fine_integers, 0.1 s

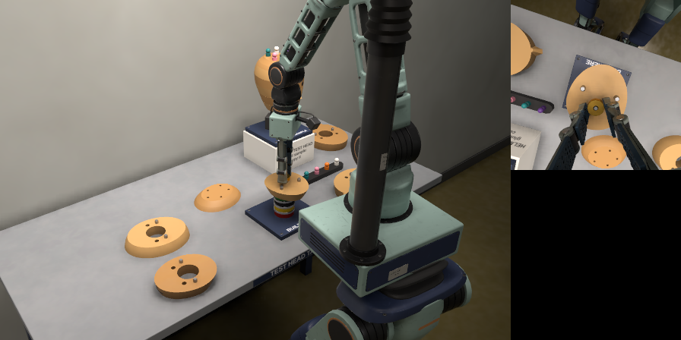R 343 45 146, 0 0 -100, -66 75 0, 29. Base. Camera -661 691 851, 76 -42 -50, -49 -87 -1
34344,4474,14628,-11160,29359,26,2874,0,0,0

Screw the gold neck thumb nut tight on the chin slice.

34344,4473,14728,-11160,29359,25,4195,1,7,1
